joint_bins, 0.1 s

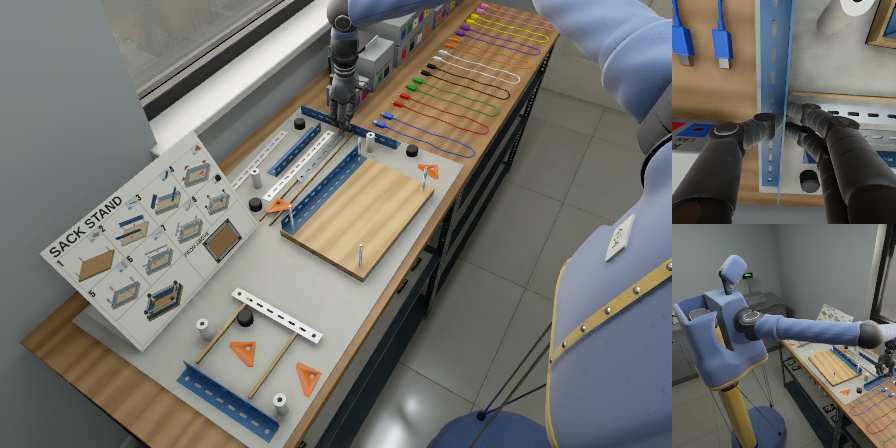R joints 96 60 -119 75 -67 9 26, 779 -685 39, 0 0 -100, 19 98 0, 0, tips 0 -9 176, 15 9 177, -15 9 178. Torso joints 796. Base. Camera 369 443 987, 24 -59 -77, -94 -35 -2

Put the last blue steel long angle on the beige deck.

129 128 128 128 127 128 128 0 128 128 128 128 128 128 128 128 128 128 128 128 128
